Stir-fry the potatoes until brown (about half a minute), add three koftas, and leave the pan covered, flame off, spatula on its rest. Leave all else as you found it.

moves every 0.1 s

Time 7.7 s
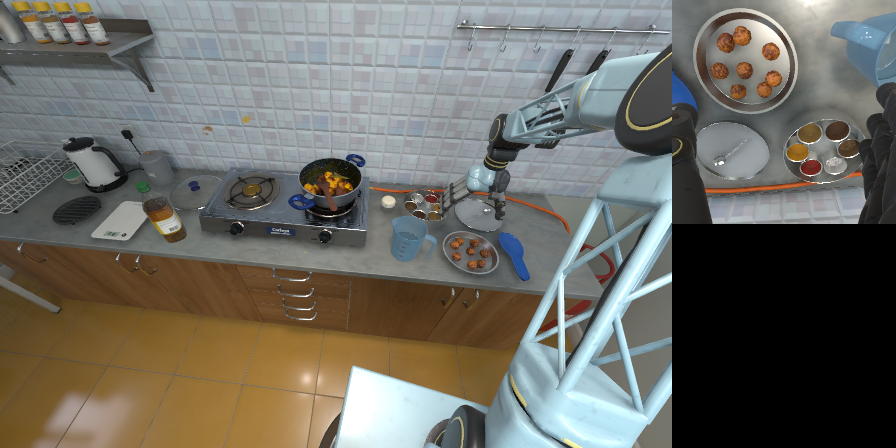C547 R613652406500600499404500527152t500408676i530590678m500590678r470590678e590523310 E516548

hold
R492498502499500503500t500503500i500497500m500497500r500497500
R480495505498499508500t500507500i500493500m500493500r500493500
R467492509498498513500t500510500i500490500m500490500r500490500
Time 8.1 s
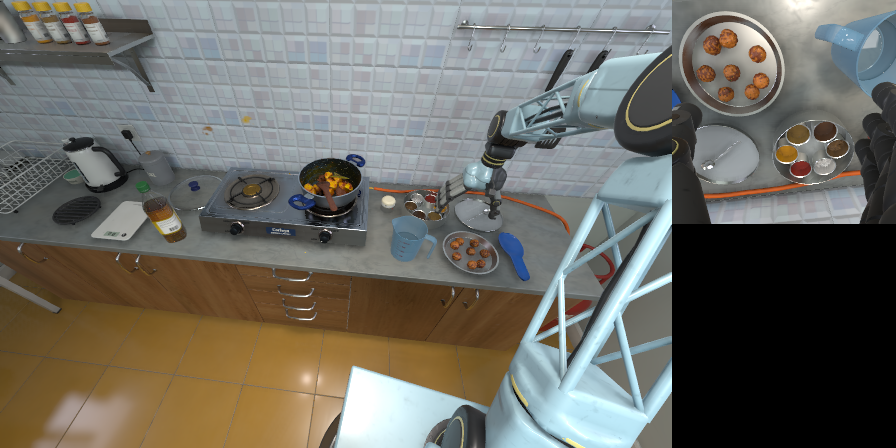C547 R607651408492600498404493526148t500413677i530584679m500584679r470584679e591524311 E516548

R458490512497498516500t500510499i500490499m500490499r500490499
R453489513497498518500t500509499i500490499m500490499r500490499
R451489514496497519500t500507500i500490500m500490500r500490500
R451489514496497520500t500507500i500490500m500490500r500490500
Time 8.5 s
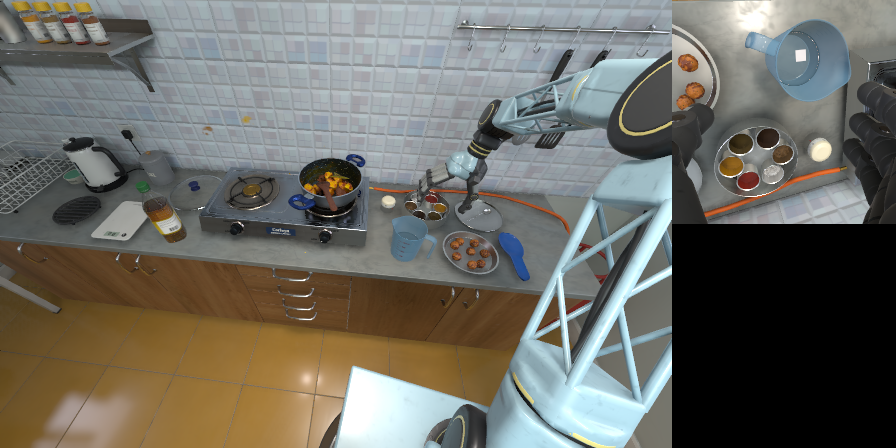C547 R587646413468594492407471523125t500423676i530571678m500571678r470571678e595528315 E516548

R451490514497497520500t500507500i500489500m500489500r500489500
R451490514497498520500t500507500i500489500m500489500r500489500
R451489514496498520500t500508499i500489500m500489500r500489500
R451490514496498520500t500508499i500489500m500489500r500489500
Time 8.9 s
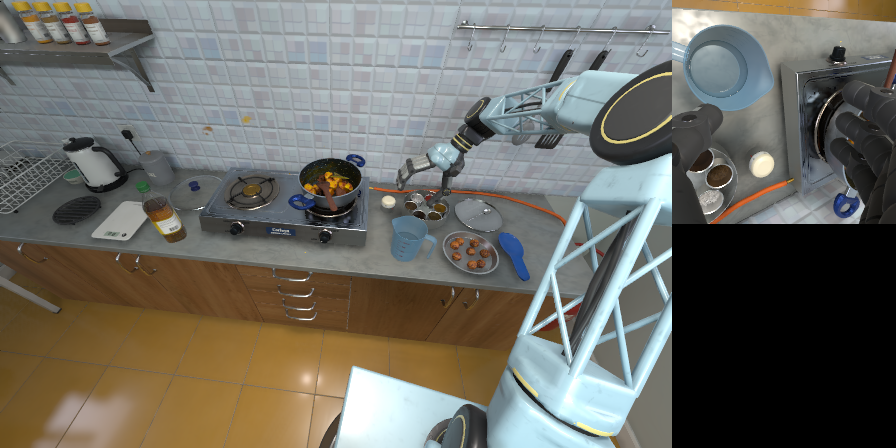C547 R565641419444582486418448523103t500432676i530558678m500558678r470558678e599536322 E516548

R451490514497498520500t500509500i500489500m500489500r500489500
R451492512497497520500t500509500i500489500m500489500r500489500
R451496510496497520500t500510500i500488500m500488500r500488500
R452502507496498520500t500511500i500488500m500488500r500488500e508528522
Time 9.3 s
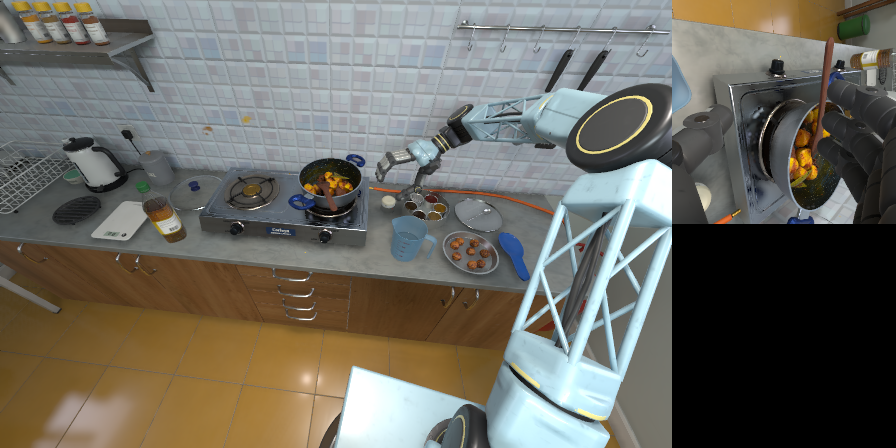C547 R544638424425562479434428523079t500442676i530544678m500544678r470544678e603546331 E516548

R453507503497498520500t500510500i500488500m500488500r500488500
R454512499497498520500t500510500i500495500m500495500r500495500
R456518496496498519500t500511500i500495500m500495500r500495500
R463520494497498517500t500511500i500496500m500496500r500496500
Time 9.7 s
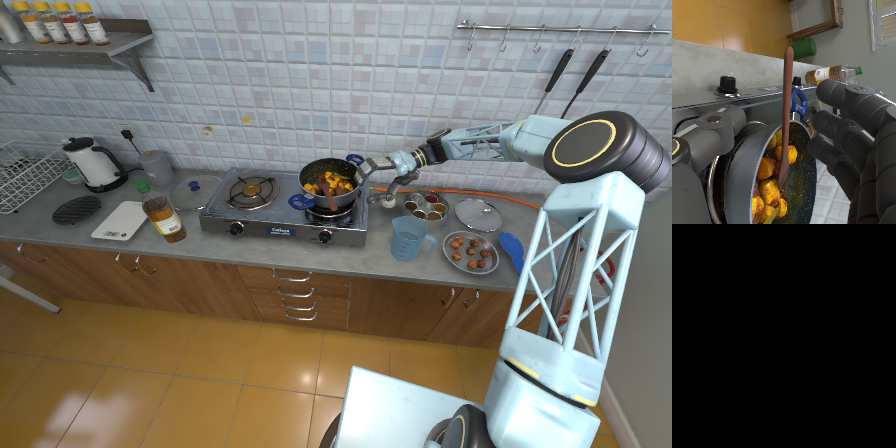C547 R525643423412539473455414525059t500454676i530536678m500536678r470536678e607559340 E516548

R471518493498499514500t500512500
R482512494498500509500t500504500i500497500m500497500r500497500
Rt500513497i500492498m500492498r500492498
Rt500502500i500501500m500501500r500501500
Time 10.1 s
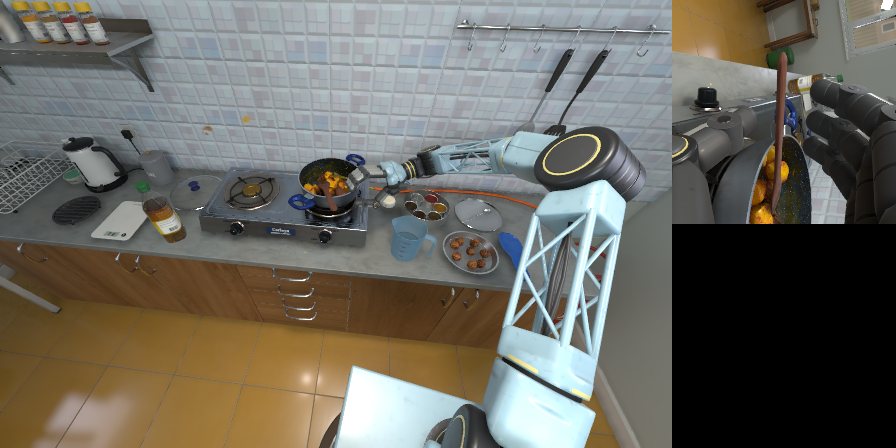C547 R519647421408529472464411527041t500465675i530529677m500529677r470529677e610568345 E516548

Rt500504499i500499500m500499500r500499500
R500501500t500498501i500502501m500502501r500502501
R494504497500501502500t500502501i500497501m500497501r500497501
R484509493499502505500t500504500i500496500m500496500r500496500
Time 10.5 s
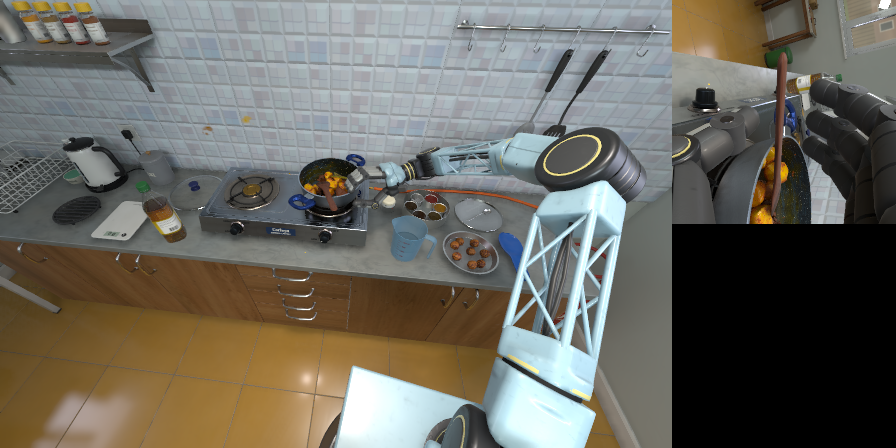C547 R517648420408527473466410527041t500465676i530530678m500530678r470530678e610568345 E516548

R477512490498502507500t500504500i500495500m500495500r500495500
R475513490497502507500t500505500i500496500m500496500r500496500
R476510491498502505500t500504500i500497500m500497500r500497500e500509505
R478508492t500504500e496503504
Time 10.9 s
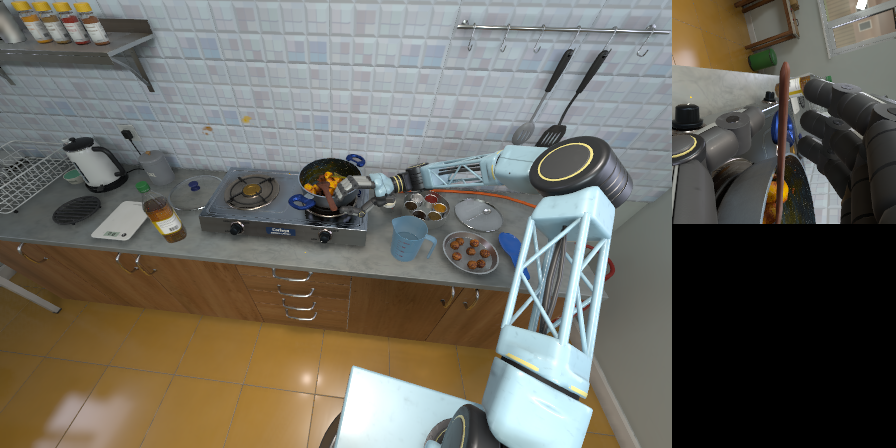C547 R506653416405518475474408531031t500471676i530525678m500525678r470525678e611574347 E516548

R480505493500501501500t500503499i500498499m500498499r500498499e494500503
R482504494t500508498i500495499m500495499r500495499
R487503497t500499500i500500501m500500501r500500501
Rt500504500i500498500m500498500r500498500
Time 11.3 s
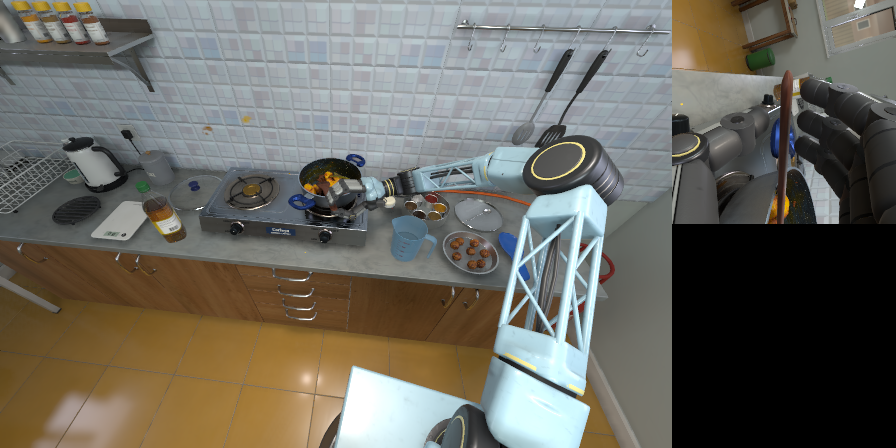C547 R500654414405517475475408531026t500474675i530523678m500523678r470523678e609574348 E516548

Rt500498501i500502500m500502500r500502500
Rt500498501i500499500m500499500r500499500
Rt500501501i500496500m500496500r500496500
Rt500504500
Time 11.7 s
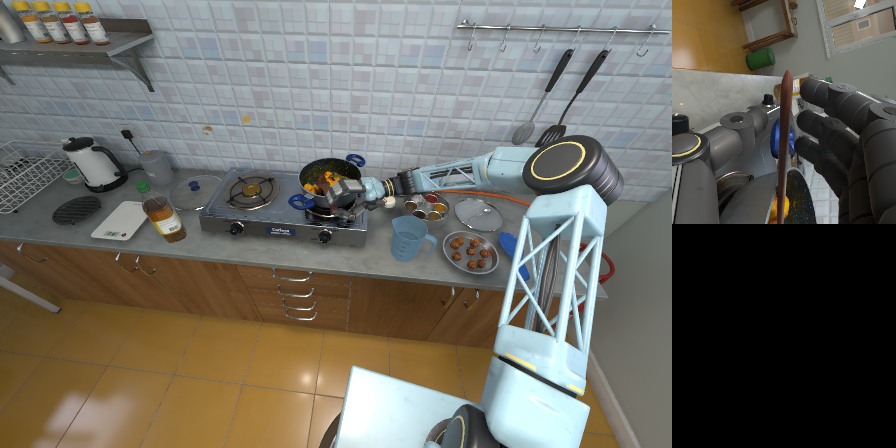C547 R500654414405518476475408531024t500474676i530521678m500521678r470521678e609574348 E516548

Ri500495500m500495500r500495500
Rt500505500i500495500m500495500r500495500
Rt500504500i500495500m500495500r500495500
Rt500504500i500495500m500495500r500495500
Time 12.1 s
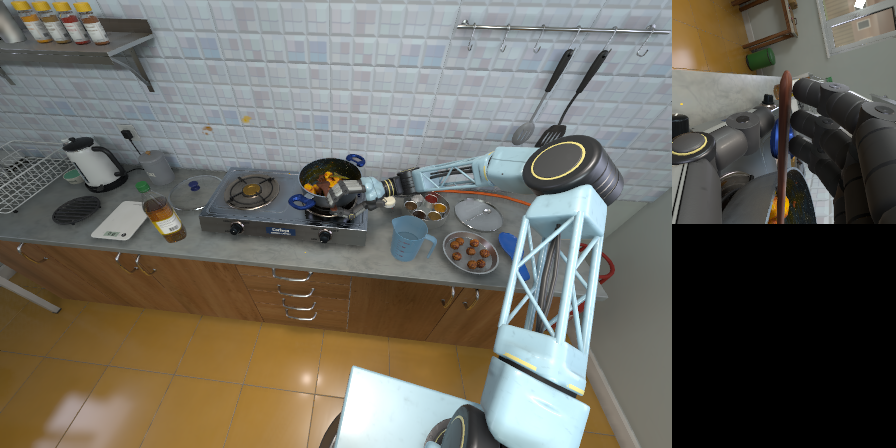C547 R500654414405518476475408531013t500480676i530515678m500515678r470515678e609574348 E516548

Rt500504500i500495500m500495500r500495500
Rt500504500i500495500m500495500r500495500
Rt500504500i500495500m500495500r500499500
Rt500499500i500495500m500495500
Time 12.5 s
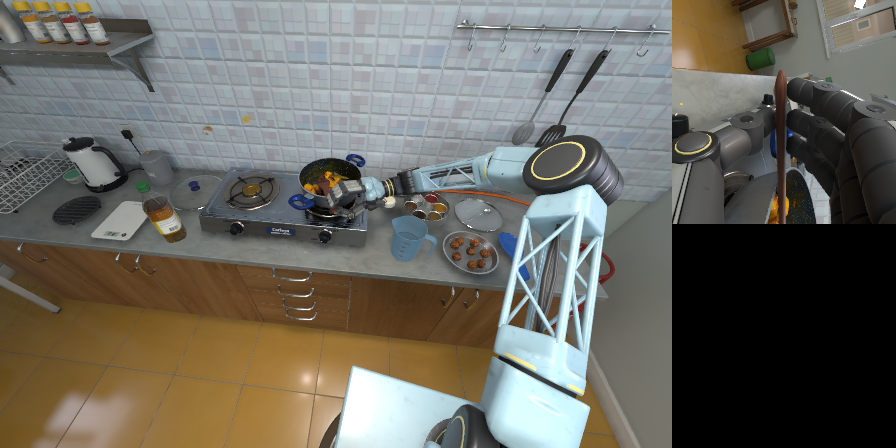C547 R500654414405518476475408531006t500482676i530510678m500511679r470513679e609574349 E516548

Rt500506498i500498499m500497499r500495498
Rt500518492i500493496m500491495r500488495
Rt500529485i500488493m500486493r500484493
Rt500528484i500487493m500485492r500483492
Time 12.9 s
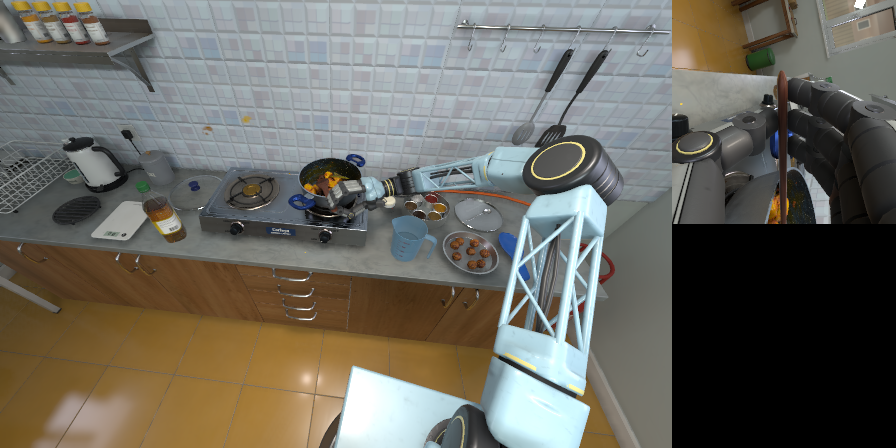C547 R500654414405518475475408531002t500485675i530508677m500510678r470512678e609574349 E516548

Rt500527485i500486493m500484492r500482492
Rt500526486
hold
hold
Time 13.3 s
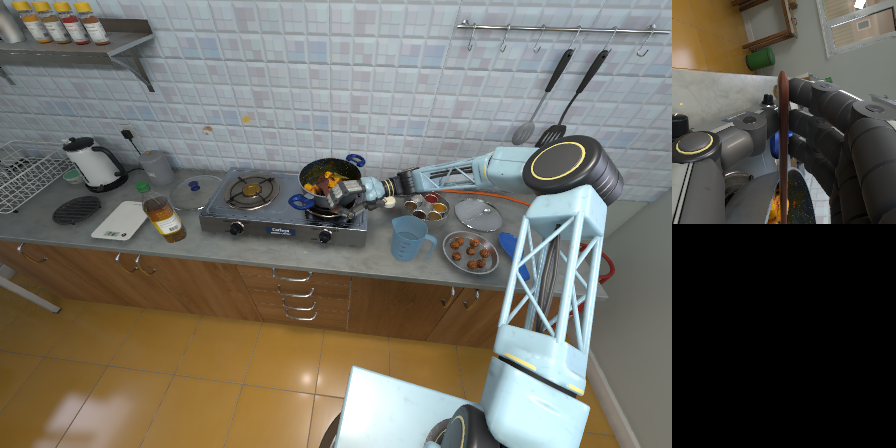C547 R500654414405518475475408531001t500486674i530508677m500510678r470512678e609574349 E516548

R499491504496501500500
R498482509492502500500
R498474515489504499500
R500470520487505499500
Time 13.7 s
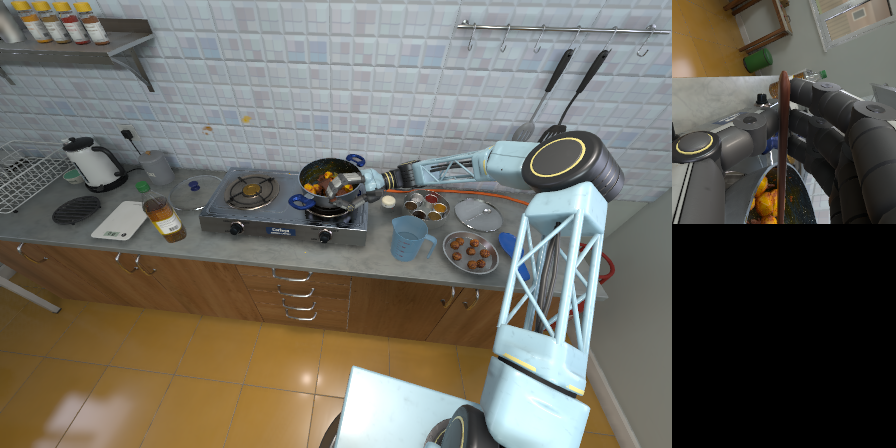C547 R499646419404516477476413543001t500486674i530509677m500510678r470511678e607571348 E516548

R502468524485505500500
R504467526484506501500
R505468528483506500500
R506468528481507500500
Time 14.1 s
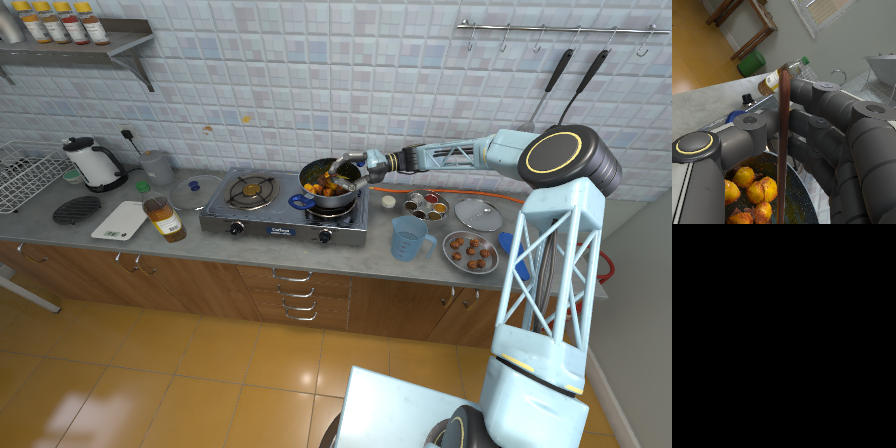C547 R501632431402511482479427565001t500486674i530509677m500510678r470511678e604569348 E516548

R505470528480507501500
R505471527480507501500
R504473524479508500500
R502475521479508500500e491490498
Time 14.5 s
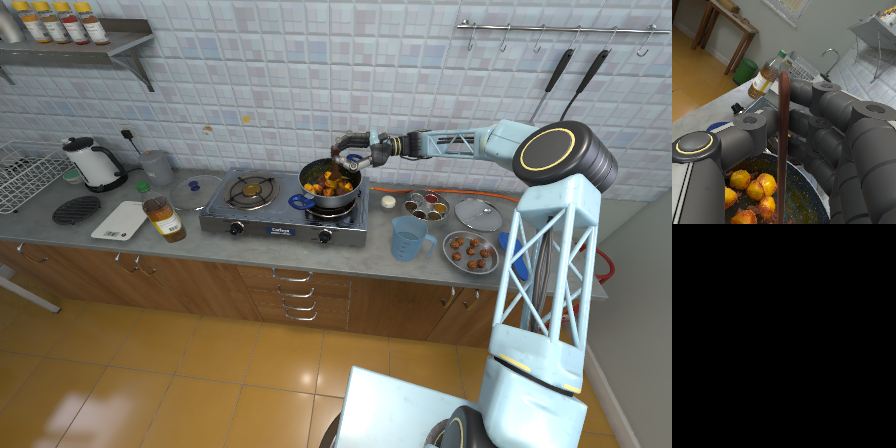C547 R503620442401507489487450586001t500486674i530509677m500510678r470511678e601567348 E516548

R500479518479508500500
R496483516479508500500
R493488512480507500500
R490491509482507501500t500525487m500483492
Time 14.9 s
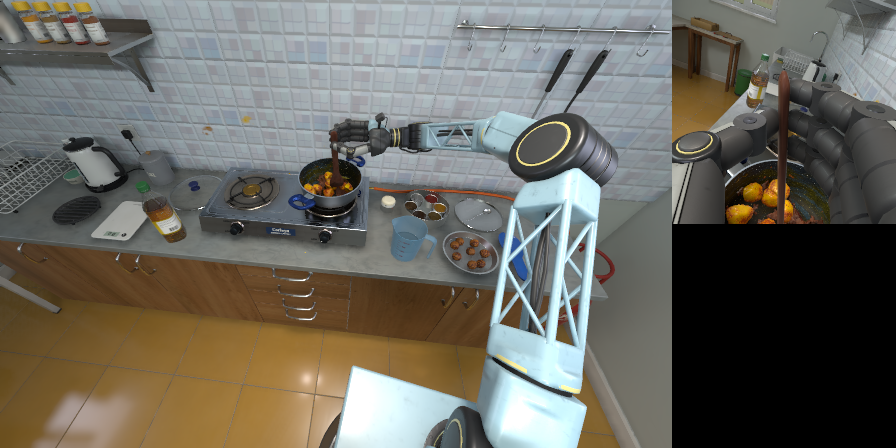C547 R501614449400506498497478598001t500486674i530509677m500510678r470511678e597563348 E516548

R486494508485507501500
R484497505488506500500
R482500501492504500500
R480501497
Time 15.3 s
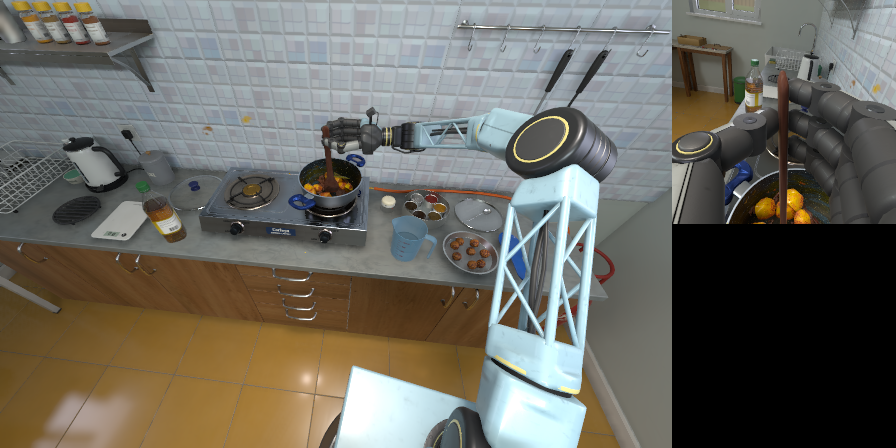C547 R494613450400505504504494600001t500486674i530509677m500510678r470512678e594560347 E516548

R480502500500502500500
R480501505
R483502511502502500500
R486502517503502500500
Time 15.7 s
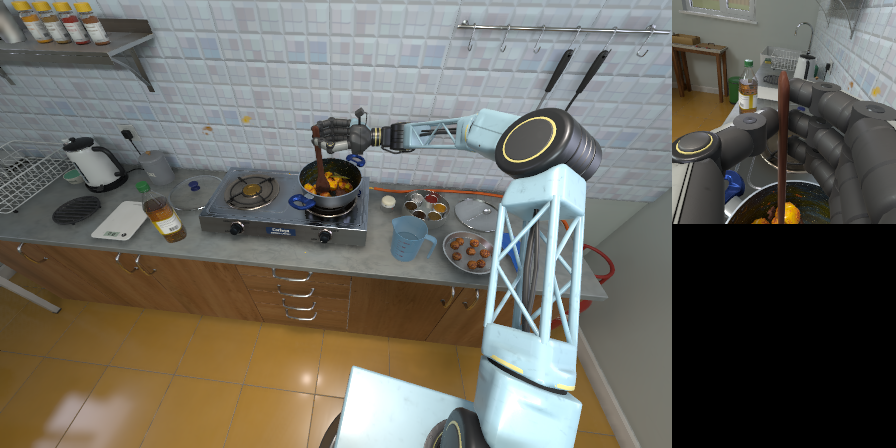C547 R486614453400506506506492599001t500486674i530509677m500510678r470511678e590562349 E516548

R491503521503502500500
R495503523503502500500
R500503524504502500500
R504503524504502500500
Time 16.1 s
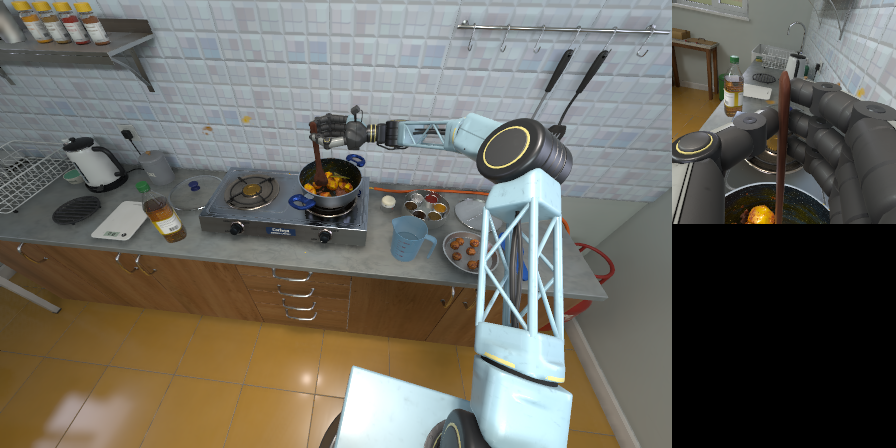C547 R484615463401505509508487599001t500486674i530510677m500510678r470511678e587568354 E516548

R509503523504503500500
R513503520504503500500
R518502515503503499500
R522502510502503499500
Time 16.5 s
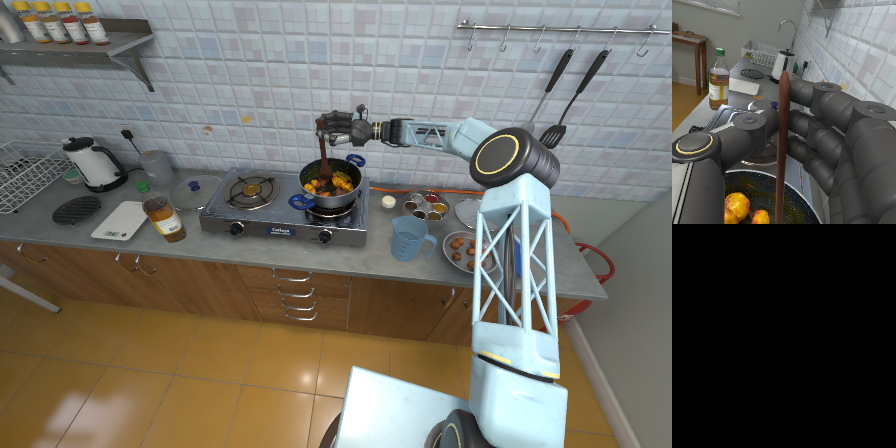C547 R490616471401505512511482598001t500486674i530509677m500510678r470511678e586574357 E516548

R525501503501503500500m500482491r500483492e510496496
R526501496501503500500
R525500488499503500500
R523500481498502500500
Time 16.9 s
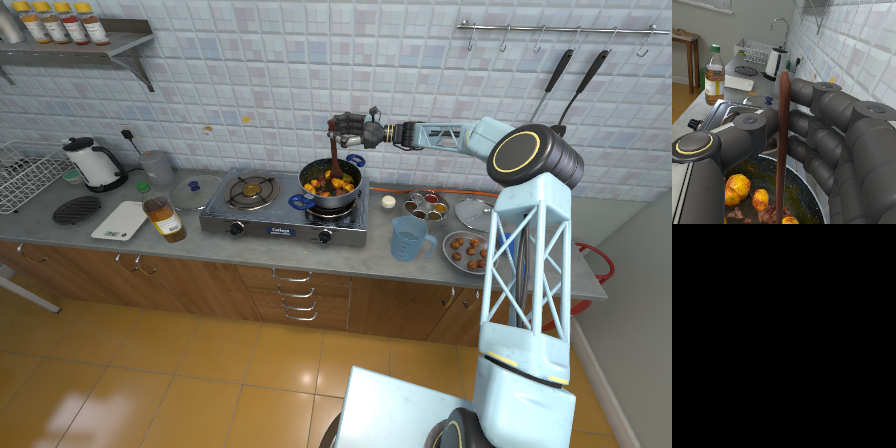C547 R501617469402505517516483597001t500486674i530509677m500510678r470511678e592571354 E516548

R519499475497502500500
R514499471496502500500
R505498467495502500500
R496499467494502501500
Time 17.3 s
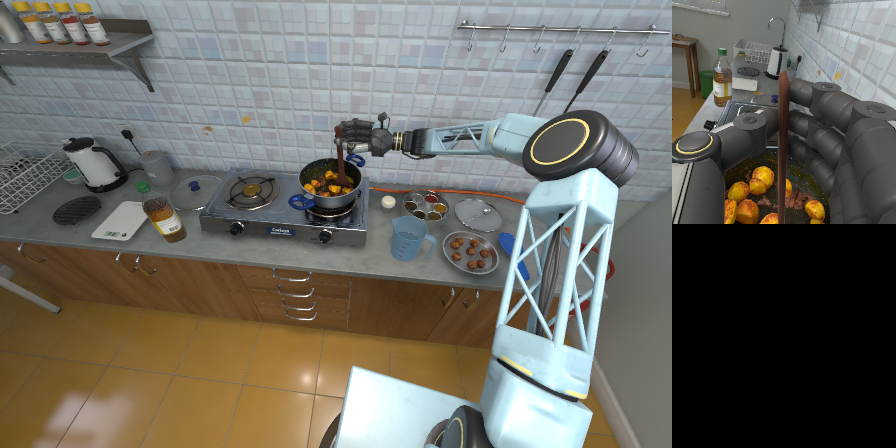C547 R505617456402505520520488597001t500486674i530509677m500510678r470511678e600561345 E516548

R485499470495502501500
R478500475495502500500
R469499482495502500500t500525488i500486494r500481491e489486494
R464500490496502501500e486492500
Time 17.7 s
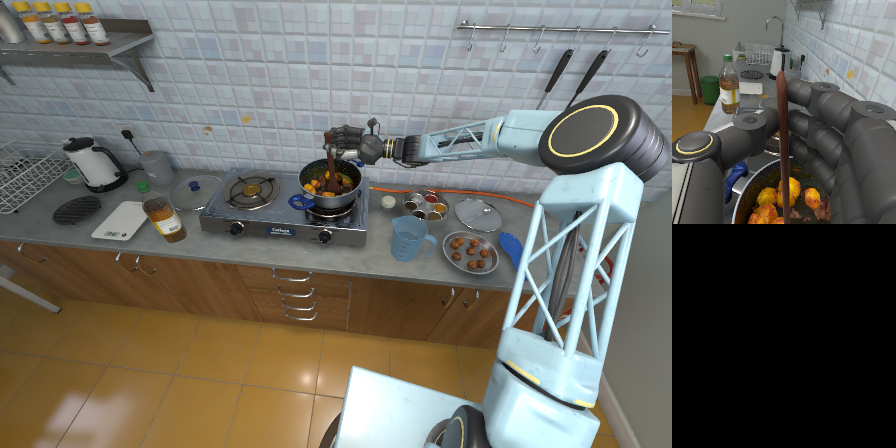C547 R495616447403506524523494597001t500485674i530507677m500510678r470513678e600553339 E516548

R461500499498502501500i500488495e484499506
R463500508499502500500
R466499517500502500500
R471499525501503500500
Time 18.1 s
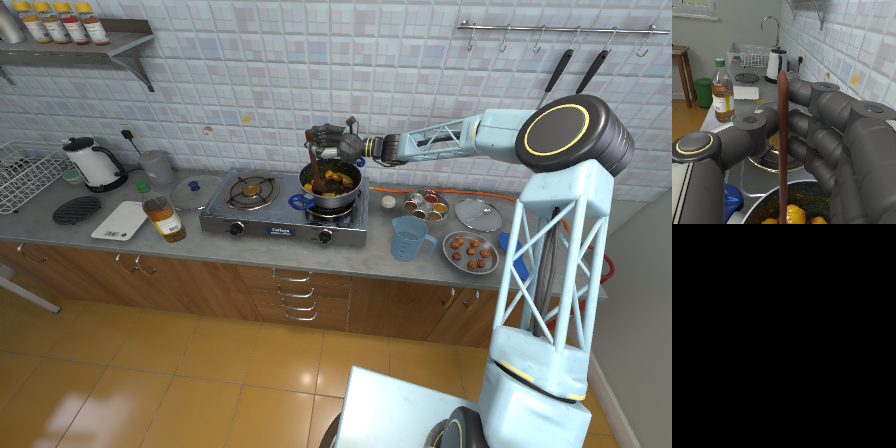C547 R480616452404506526526494596001t500485674i530509678m500510678r470511678e593554343 E516548

R480500531503503499500
R488501534504503499500i500485493
R499500536505503499500
R508501535506503499500i500484493r500484493
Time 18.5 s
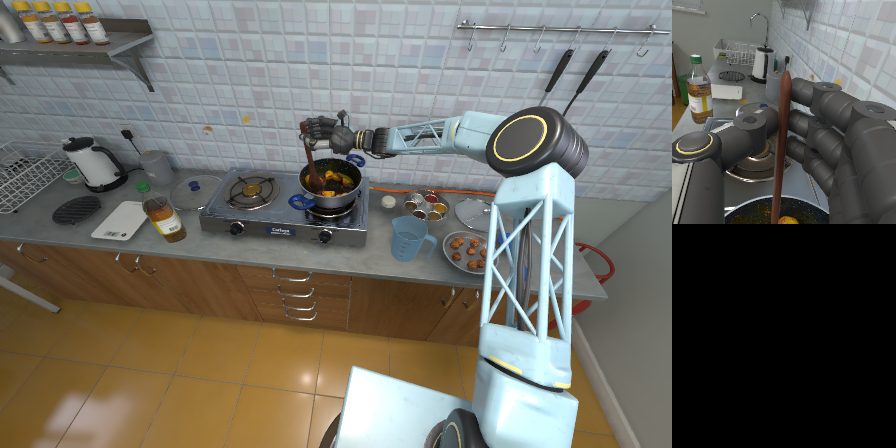C547 R476617466405506530529488595001t500485674i530510678m500510678r470510677e587562350 E516548

R518501530506503498500
R526501525505503498500
R532500517504503499500
R536501509504503500500e514500496
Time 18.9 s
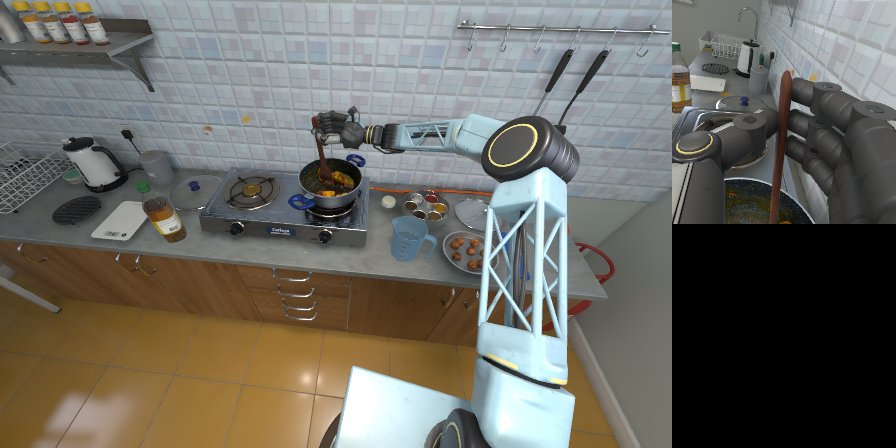C547 R487617475406506533532482593001t500485675i530511678m500510678r470509677e588567353 E516548

R538500499503503499500i500483492m500482491r500486494
R537499491502503499500
R533499482500503500500
R528500478499502501500
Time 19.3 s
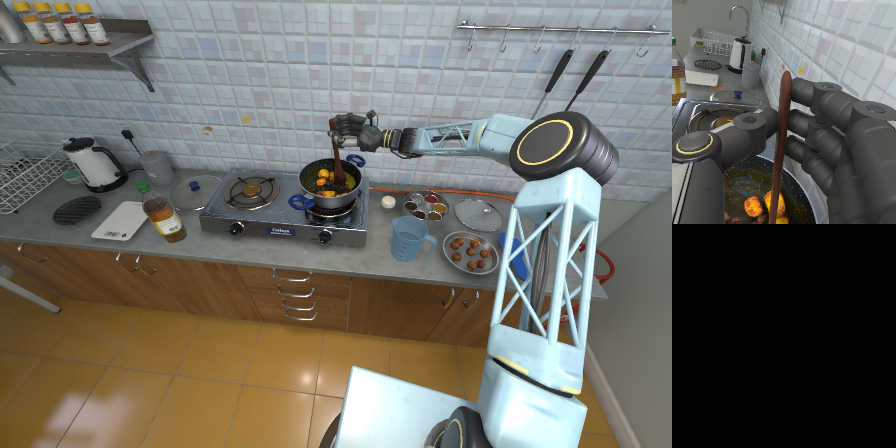C547 R502617471408505538536481591001t500485675i530510678m500510678r470509678e596562347 E516548

R516499484
hold
R498500500
hold
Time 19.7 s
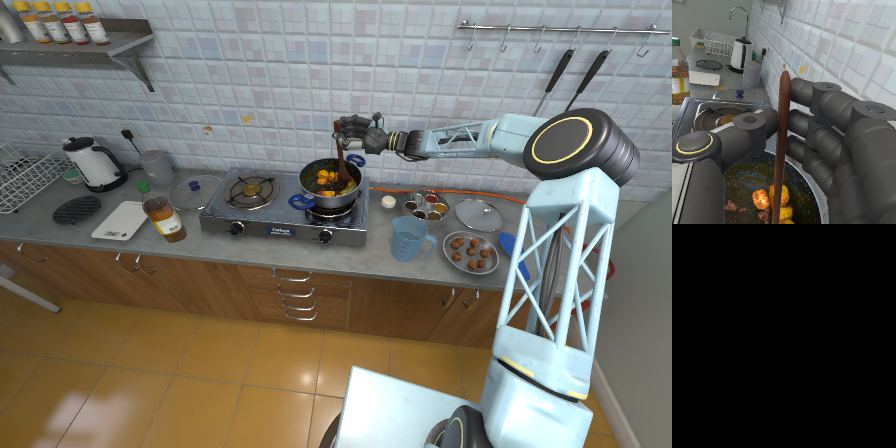C547 R504617468408505538537481591001t500485675i530510678m500510678r470510678e600560344 E516548

hold
hold
hold
hold
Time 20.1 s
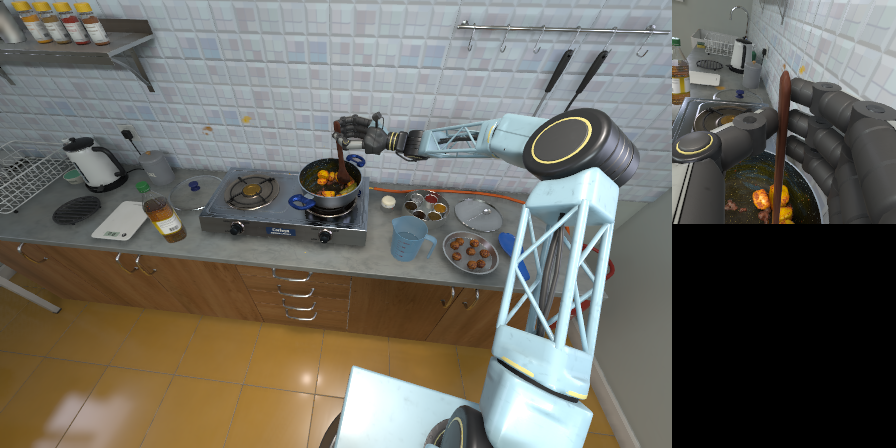C547 R504617468408505538536481591001t500485675i530510678m500510678r470510678e600560344 E516548

hold
hold
hold
hold
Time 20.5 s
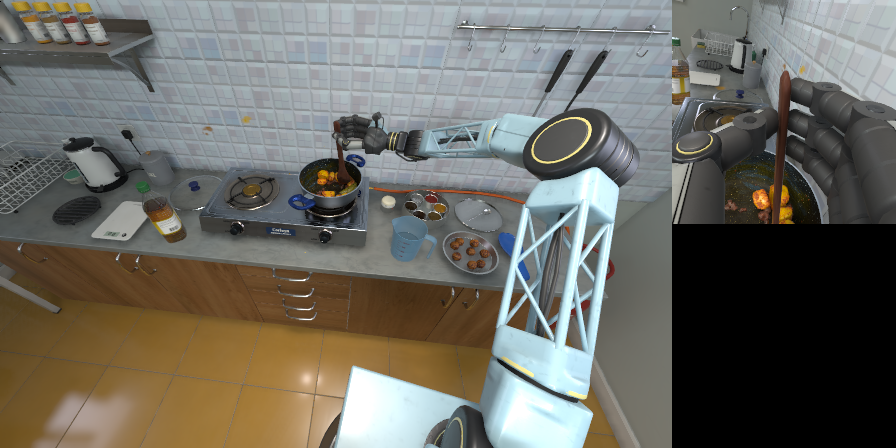C547 R504617468408505538536481591001t500485675i530510678m500510678r470510678e600560344 E516548

hold
hold
hold
hold
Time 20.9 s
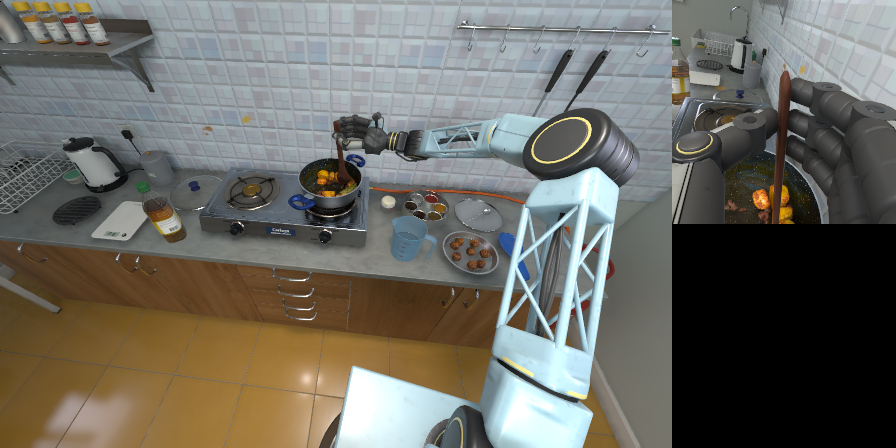C547 R504617468408505538536481591001t500485675i530510678m500510678r470510678e600560344 E516548

hold
hold
hold
hold
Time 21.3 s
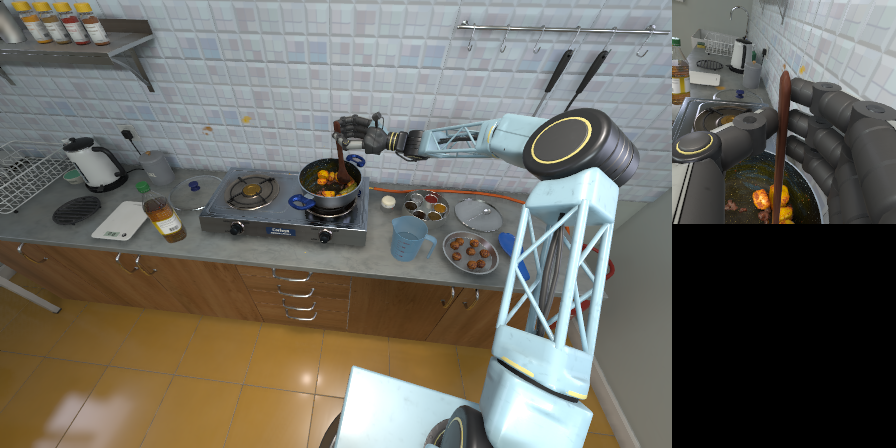C547 R504617468408505538536481591001t500485675i530510678m500510678r470510678e600560344 E516548

hold
hold
hold
hold
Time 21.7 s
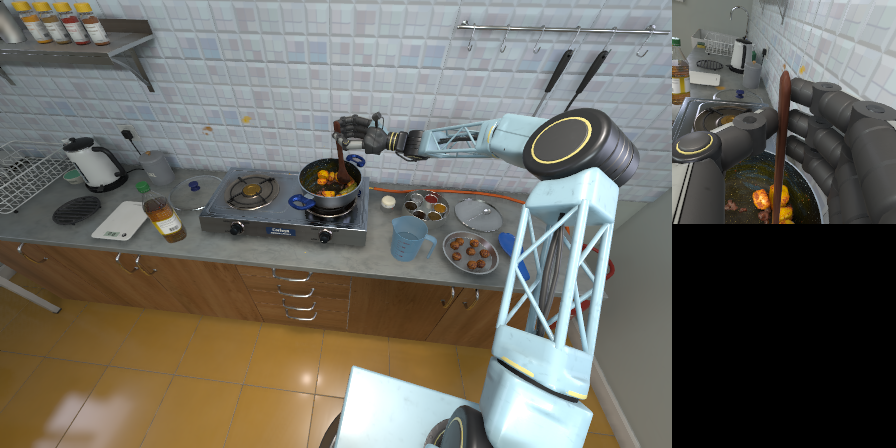C547 R504617468408505538536481591001t500485675i530510678m500510678r470510678e600560344 E516548

hold
hold
hold
hold
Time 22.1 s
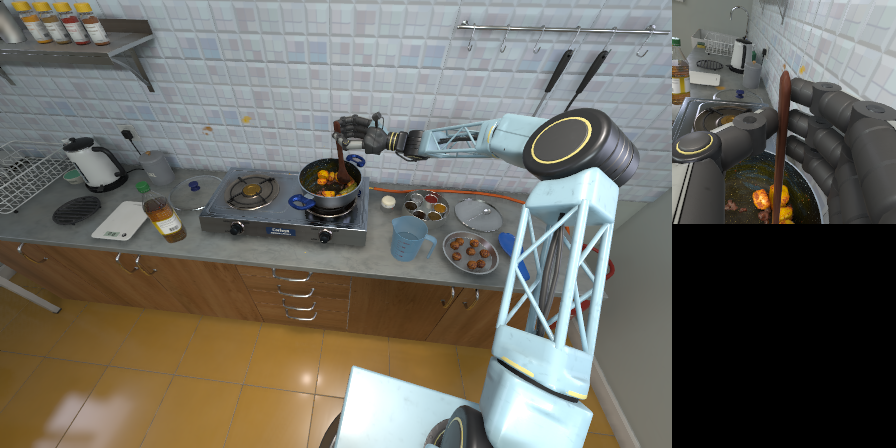C547 R504617468408505538536481591001t500485675i530510678m500510678r470510678e600560344 E516548

hold
R504499485498501500500
R507498470496502501500
R503497463495502502500t500525488m500481490r500484492
